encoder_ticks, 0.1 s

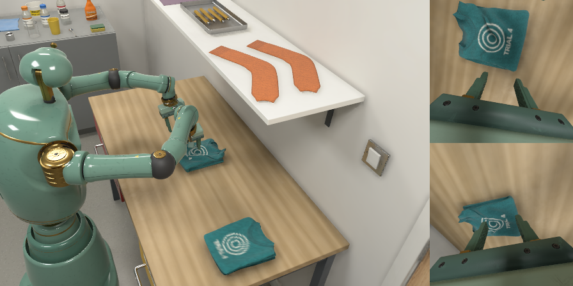R joints 103 26 -91 85 -117 90 -57, 593 -83 121, 15 19 -97, -99 2 -15, 60. L joints 91 24 -72 86 111 -109 3, 591 84 124, 15 -17 -97, -99 -1 -15, 57. Torso joints 241. Base. Camera 153 -1245 1142, 34 71 -62, 91 -40 3
3225,2348,1011,3020,712,3076,1397,60,3081,2324,1233,3025,3310,806,2086,57,241,0,0,2048

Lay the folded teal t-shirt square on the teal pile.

3193,2363,1019,3074,670,3055,1439,57,3055,2330,1220,3080,3268,829,2114,57,240,0,0,2048
